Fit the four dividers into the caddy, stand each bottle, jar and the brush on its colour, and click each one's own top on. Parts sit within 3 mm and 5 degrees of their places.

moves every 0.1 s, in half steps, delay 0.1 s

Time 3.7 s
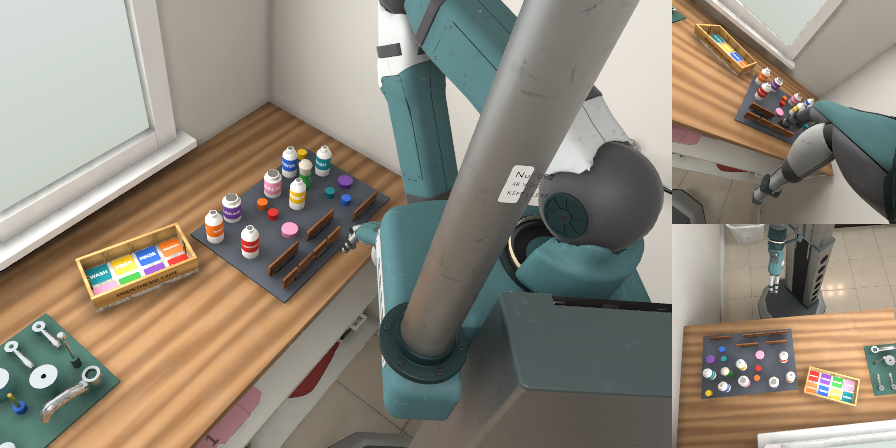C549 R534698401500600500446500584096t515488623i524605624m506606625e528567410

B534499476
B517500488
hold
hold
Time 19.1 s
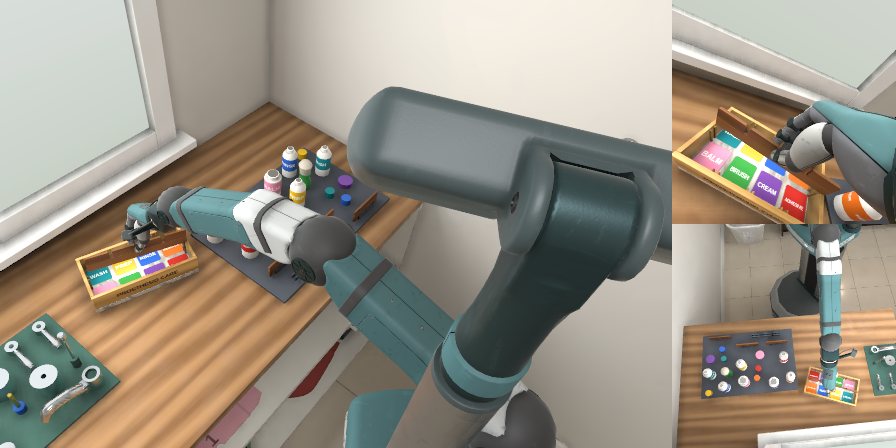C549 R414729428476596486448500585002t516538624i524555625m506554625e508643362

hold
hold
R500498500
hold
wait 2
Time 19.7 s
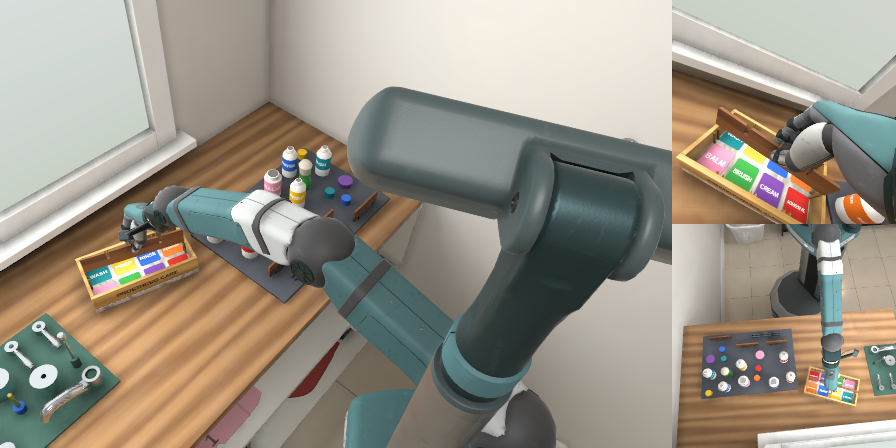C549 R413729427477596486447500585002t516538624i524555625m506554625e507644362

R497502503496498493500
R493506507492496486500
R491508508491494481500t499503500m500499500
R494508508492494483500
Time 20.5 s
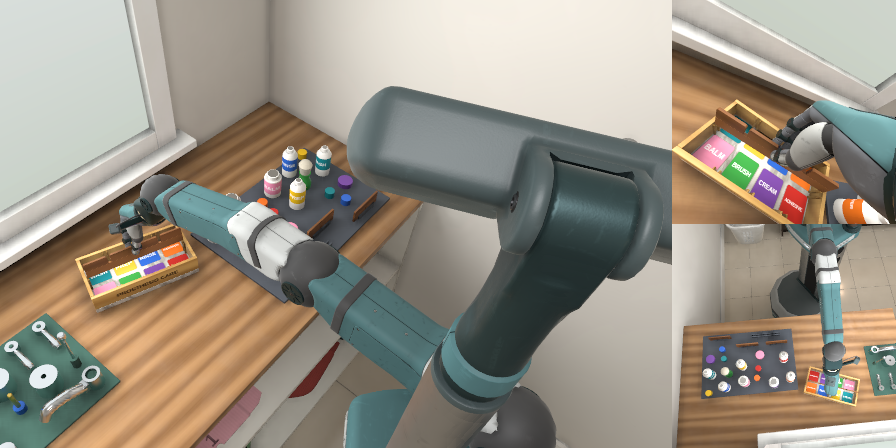C549 R412732428489597479445512582002t515538624i524555625m507555625e505660364

R499504499505500506500
R504506496508500512500
R507504493
R506504497503500503500
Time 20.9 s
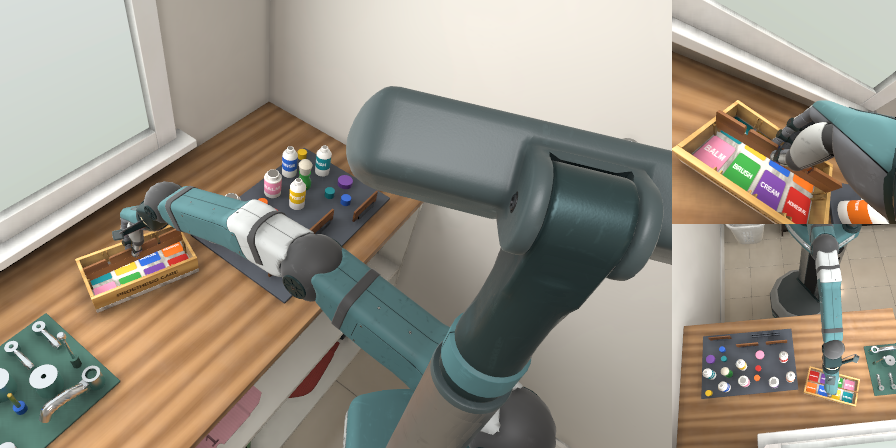C549 R412733428485597482444506583002t515538624i524555625m507555625e505655363

hold
hold
hold
R500490500
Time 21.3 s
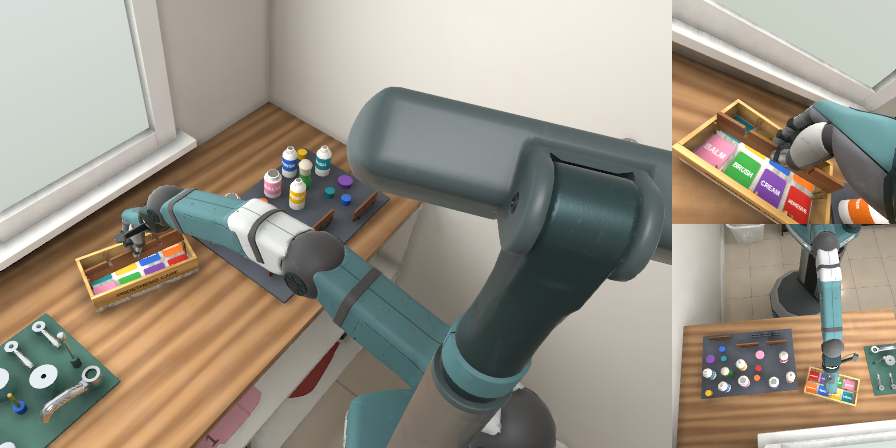C549 R413734428484597483444506583002t515538624i524555625m506555625e506653363

R500480500t501504499
R501472499
R501474499
R500484500
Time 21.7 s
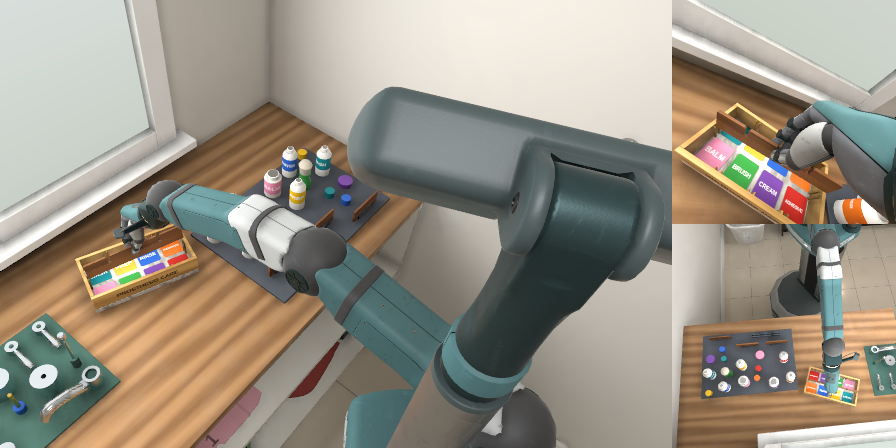C549 R413730428484597483444505583002t515538624i524555625m507555625e506651363

hold
hold
R499492499496500496500
R496484498493500493500
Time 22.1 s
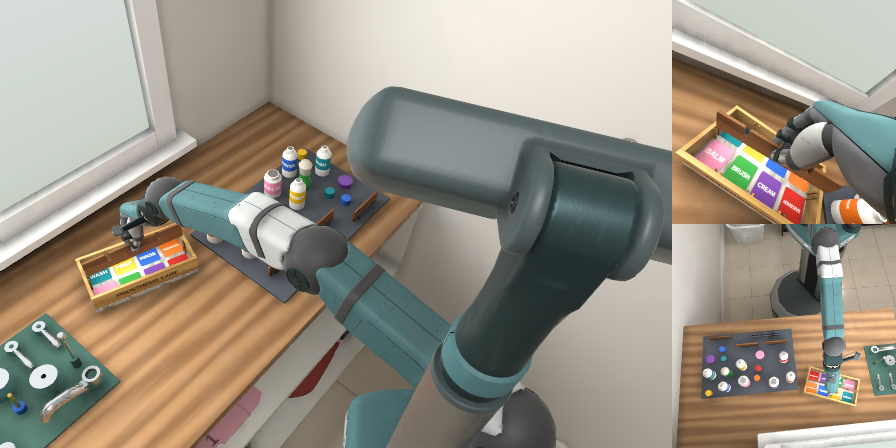C549 R413729428485597483444506583002t515538624i524555625m507555625e506650363

R494482497493500493500
R497488497496500496500
hold
R500496500499500499500
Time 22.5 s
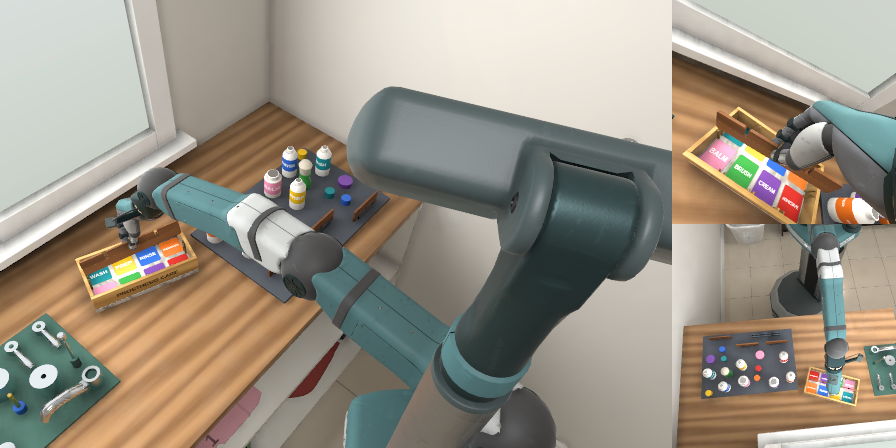C549 R412726427489597479444512582002t515538624i524555625m507555625e505654363

hold
hold
hold
R503508500503500503500
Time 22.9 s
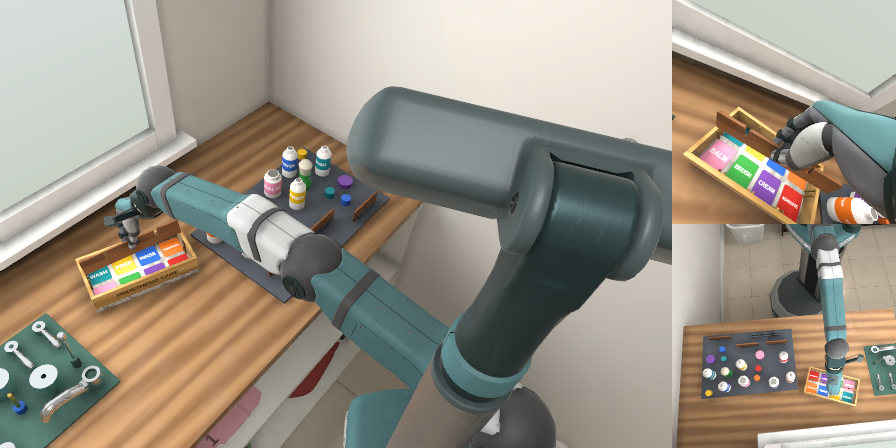C549 R412726427490597478445512582002t515538624i524555625m507555625e505655363

R504516502503502506500
R506518503501504507500
R506516503501504507500
R504520502501502504500
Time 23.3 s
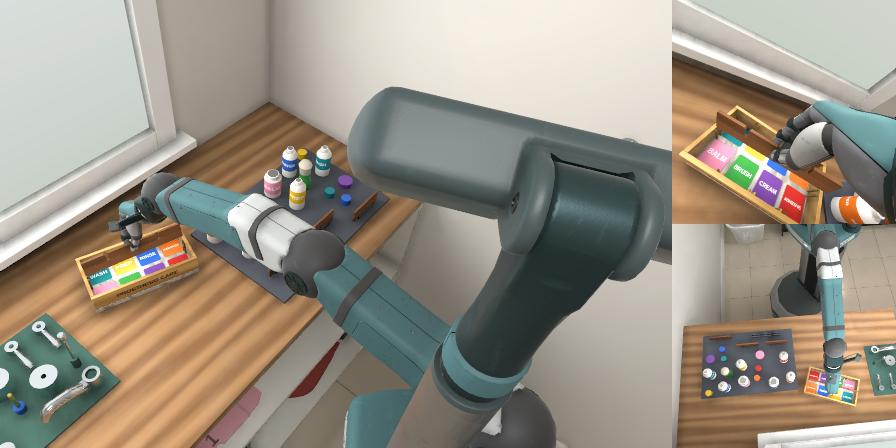C549 R412729427486597480446509584002t515538624i524555625m507555625e506652363

R501520499
R499514499
R497506497501500501500
R502506496507500510500
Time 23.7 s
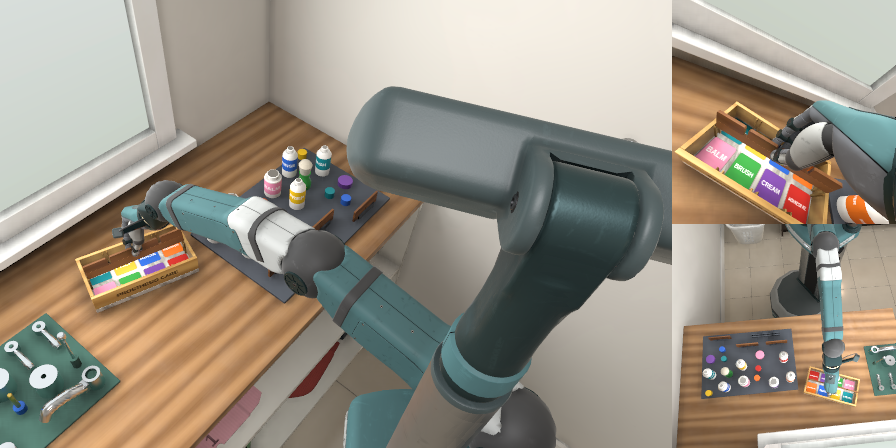C549 R412732427484597481446508584002t515538624i524555625m507555625e506653363

R507508493514500517500
R509506495
R506504497505500506500
hold
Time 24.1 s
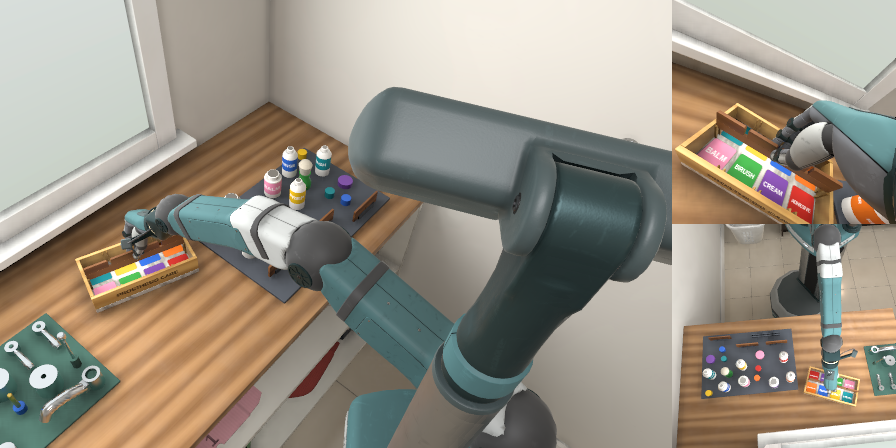C549 R413733427477596487446498584002t515538624i524555625m507555625e507646362

R500500500500500500500
R500498500
hold
hold
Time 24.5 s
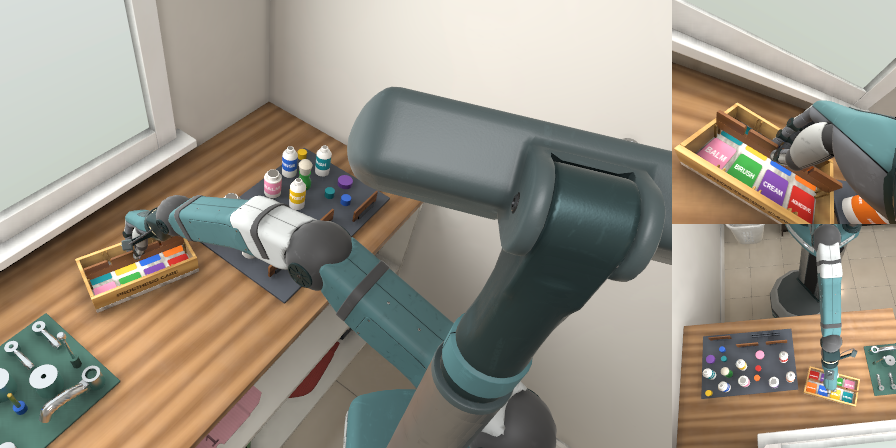C549 R413734427476596487446498584002t515538624i524555625m507555625e507646362

R501504499
R501508499
R501508499501500501500
R501504499503500503500
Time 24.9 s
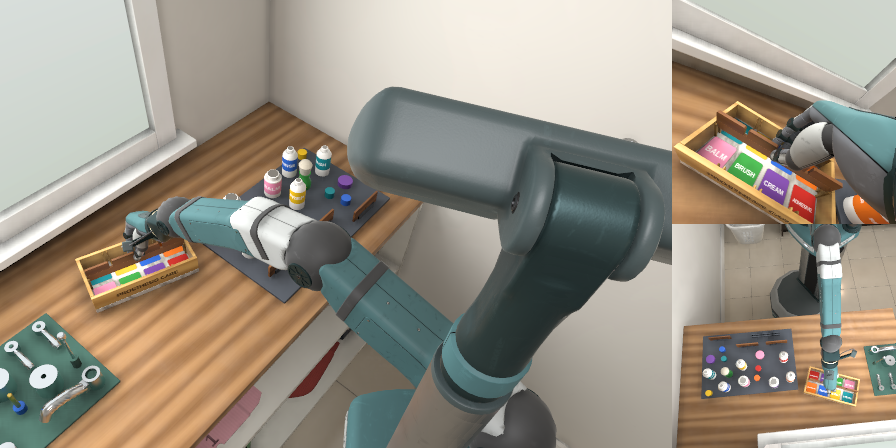C549 R413735427476596487446498584002t515538624i524555625m507555625e507646362

R501506499
R500512500
R500520500
R500520500
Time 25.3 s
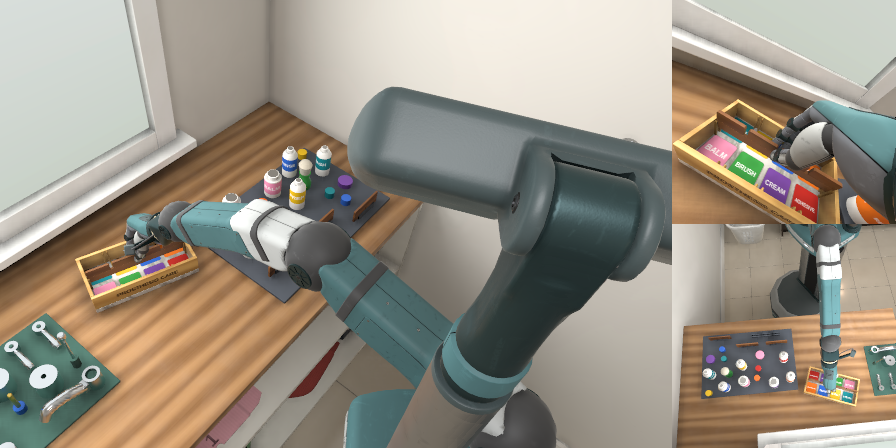C549 R413737427475596488446496584002t515538624i524555625m507555625e507647362

R501520499
R501518499
R500514500
R500510500
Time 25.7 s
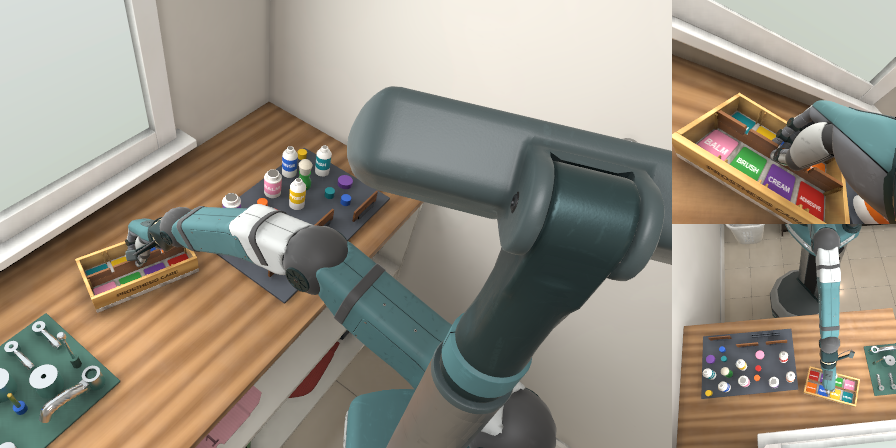C549 R413741427475596488446496584002t515539624i524555626m507555625e506649363

hold
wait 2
Rt500502500i500499500m500499500
R501498499t499500500i500501500m500500501
Rt500498500i500502500m500502500
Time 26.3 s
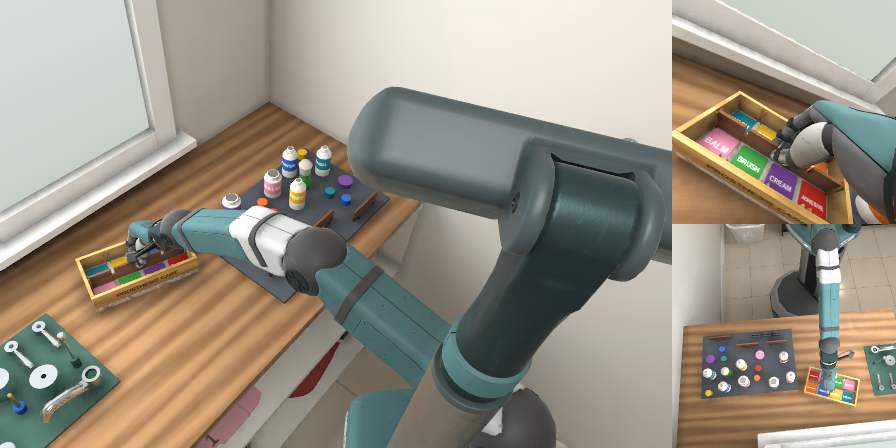C549 R413741427475596488446496584002t515538625i524556626m507555626e506650363

R500498500t500496500i500504500m500504500
Rt500493500i500506500m500507499
hold
Rm500503500
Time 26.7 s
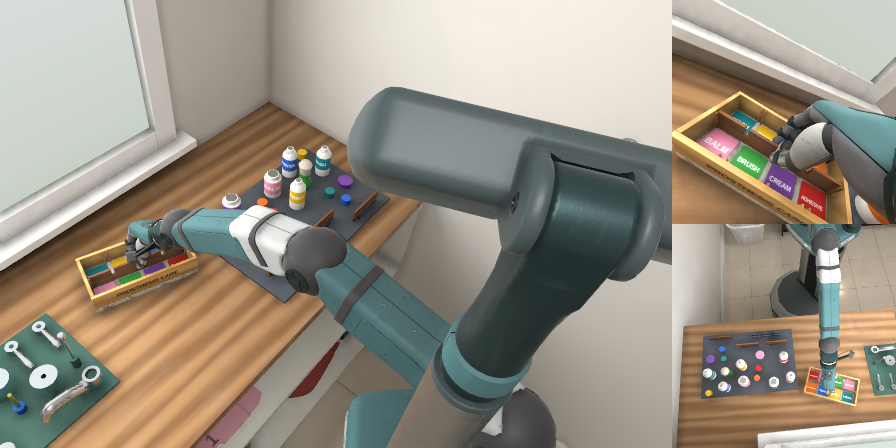C549 R413741426475596488446496584012t515534625i524561626m507561625e506650363

Rt500499500
R500494500
R501470499
R506440497
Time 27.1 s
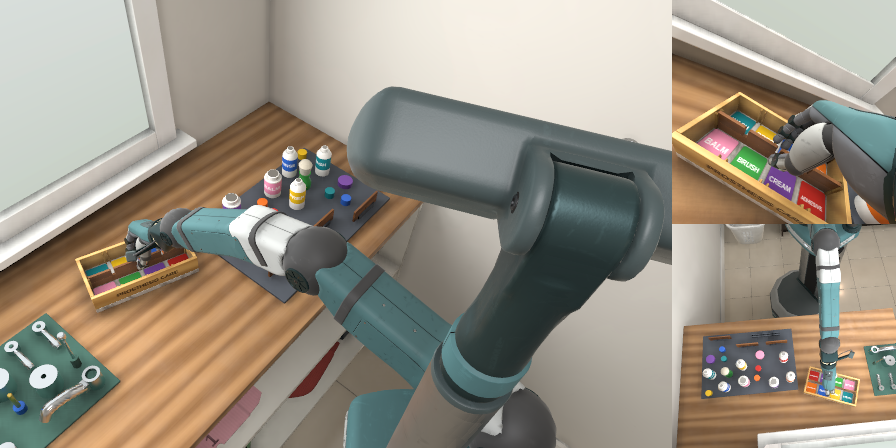C549 R413740427475596488446496584016t515531625i524563626m507562626e506650363

R513412491
R522402485
R528414480
R528438480
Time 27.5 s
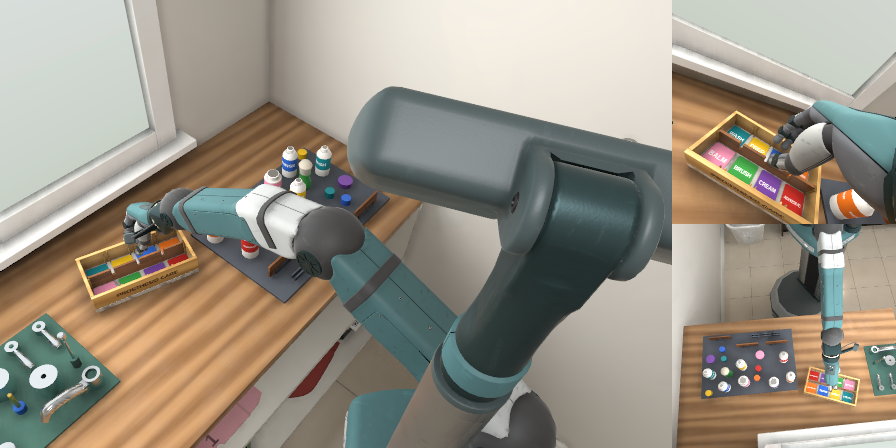C549 R416723424475596489446496584016t515531625i524563626m507562626e509637360

R517468486
hold
hold
hold
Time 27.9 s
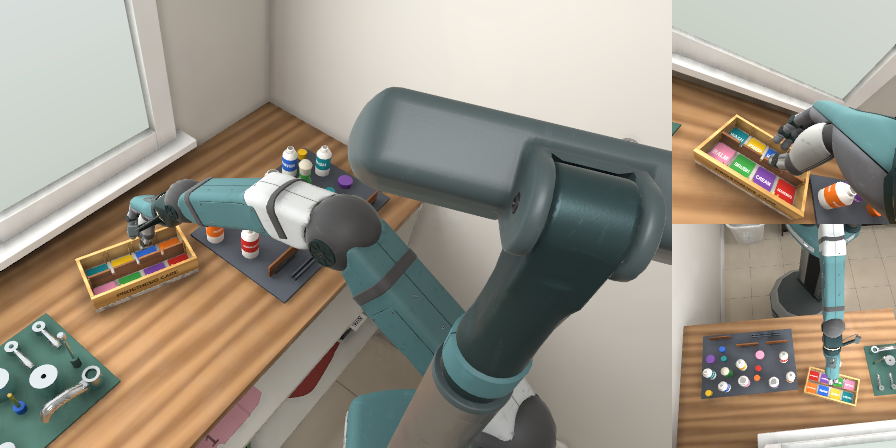C549 R419717422475596488446496584016t515531625i524563626m507562626e513628358

R503500500 B501500501
B508500501
B521500501
B537500500
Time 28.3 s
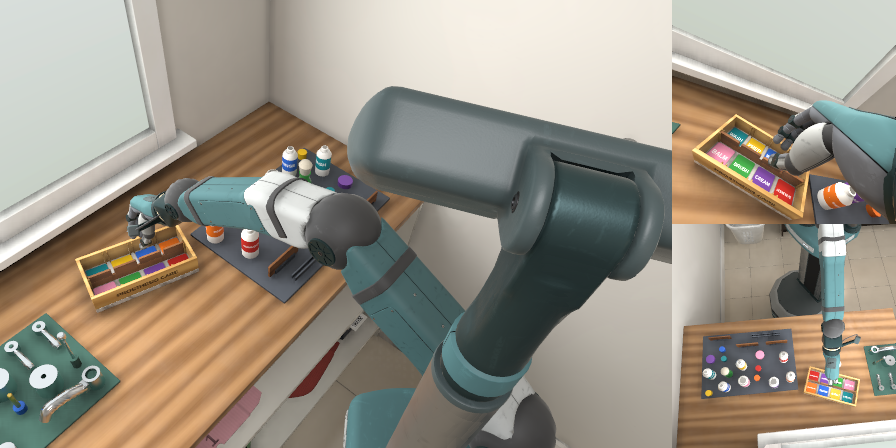C549 R420717423475596489446496584016t515531625i524563626m507562626e513628359

B550500500
B558500500
B561500500
B560500500
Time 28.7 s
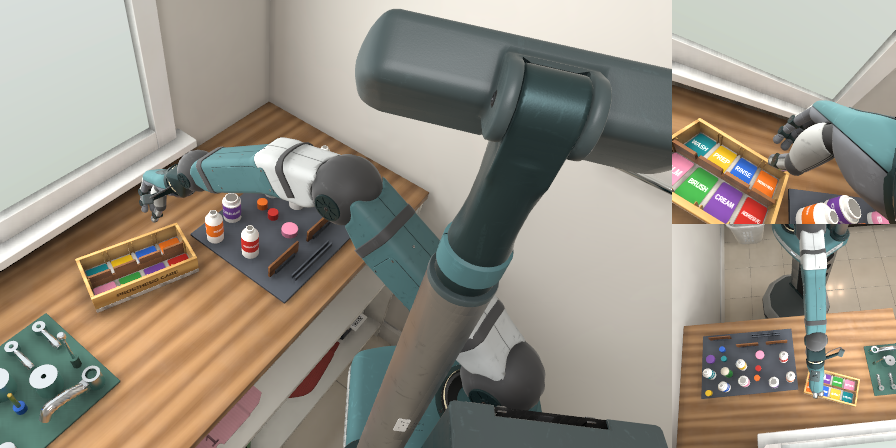C549 R421717444475596488446496584016t515531625i524563626m507562626e514628377

B554500501
B544500501
B531500500
B515500500
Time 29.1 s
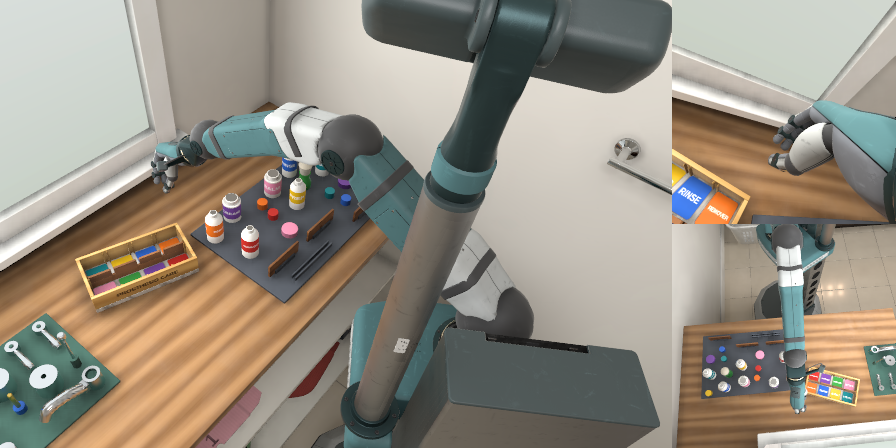C549 R423717467475596488446496584016t515531625i524563626m507562626e517628402

hold
hold
hold
hold
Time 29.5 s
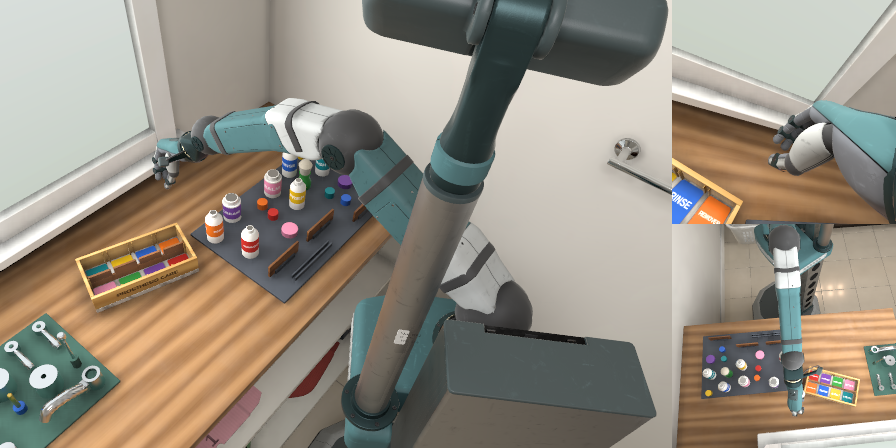C549 R423717467475596488446496584016t515531625i524563626m507562626e517628403

hold
hold
hold
hold
R524500488503496497500t500498500i500502500m500502500
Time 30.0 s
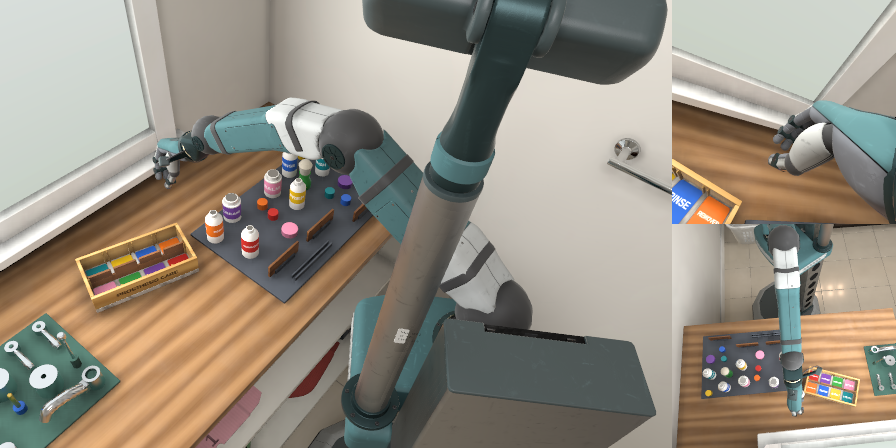C549 R423717467475596488446496584016t515531625i524563626m507562626e517628403

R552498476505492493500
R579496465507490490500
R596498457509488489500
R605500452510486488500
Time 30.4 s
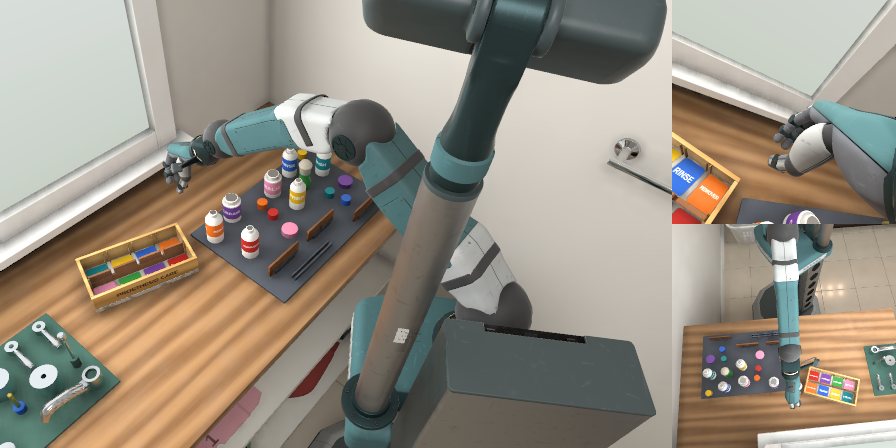C549 R432717463479597490442496581019t515530625i524564626m507564626e521620401

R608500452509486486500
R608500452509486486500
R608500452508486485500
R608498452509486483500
